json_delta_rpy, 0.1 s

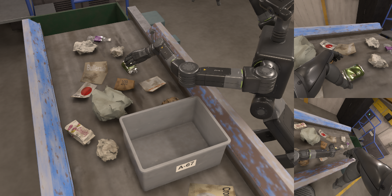R 365 67 535, 0 -1 -100, 100 0 0, 96, tips 15 -12 123, 21 106 124, 4 106 125, -13 107 122, -28 104 102. L 742 79 111, 49 -36 -79, -68 -73 -8, 93, tips 15 7 124, 21 -101 126, 4 -101 125, -13 -102 122, -28 -101 104. Camera 122 1269 1085, 29 -65 -70, -91 -41 -1

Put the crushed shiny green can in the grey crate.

{"right": {"position": {"x": -0.2, "y": -0.4, "z": 0.1}}, "left": {"position": {"x": 9.9, "y": -3.8, "z": -11.6}, "rotation": {"roll": -0.1, "pitch": -0.1, "yaw": 0.1}}}
